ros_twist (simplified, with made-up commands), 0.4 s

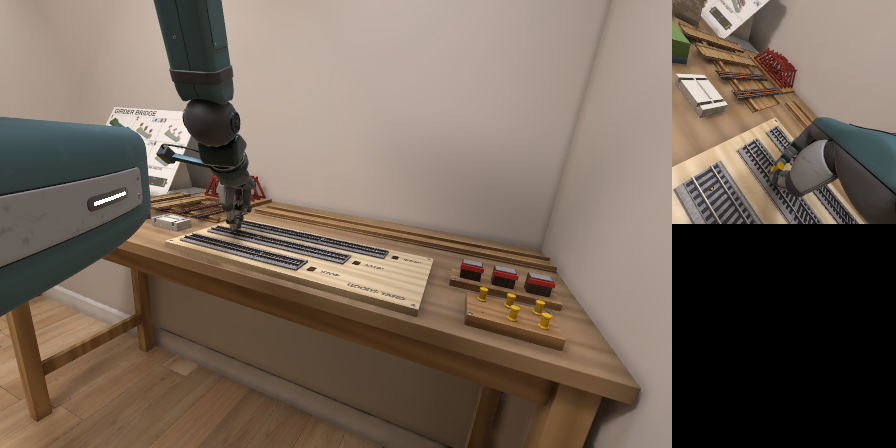R 112 538 35, -3 7 -100, 18 98 6, 0, tips 16 38 123, 16 57 126, 7 46 63. Base. Camera 280 -81 226, 6 96 -27, 100 -4 8

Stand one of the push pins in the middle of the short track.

twist: {linear: {x: 0.000, y: 0.000, z: 0.000}, angular: {x: 0.00, y: 0.00, z: 0.00}}
gripper: {position: 0.004}
thumb: {thumb_x: 0.000, thumb_y: -0.008, thumb_z: 0.000}
index: {index_x: -0.003, index_y: 0.010, index_z: 0.000}
middle: {middle_x: 0.000, middle_y: -0.002, middle_z: 0.004}
cmd_vel: {linear: {x: 0.000, y: 0.000}, angular: {z: 0.000}}
